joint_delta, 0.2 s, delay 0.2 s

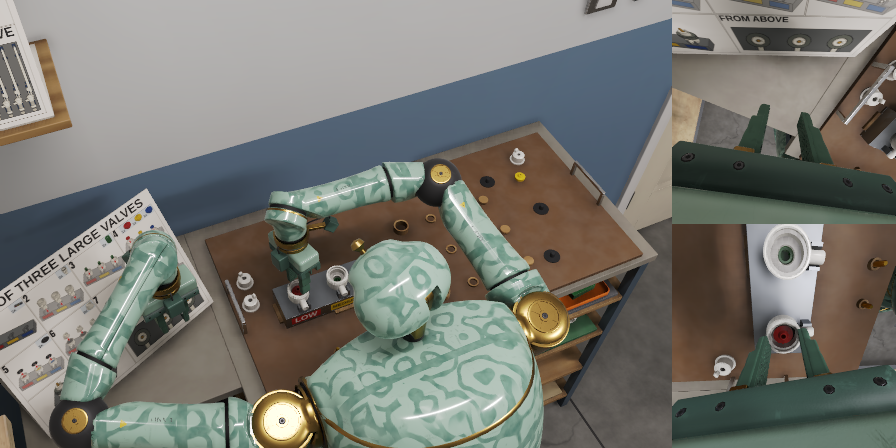R joints 125 -3 -97 82 -98 105 -55, 459 81 105, -9 -3 -100, -96 -26 10, 34. L joints 123 73 -84 119 154 -134 111, 443 344 146, 0 0 -100, 22 -98 0, 35. Torso joints 177. Base. Camera -355 362 1348, 58 -26 -78, -40 -92 1

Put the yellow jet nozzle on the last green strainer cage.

R530627494599503509467508
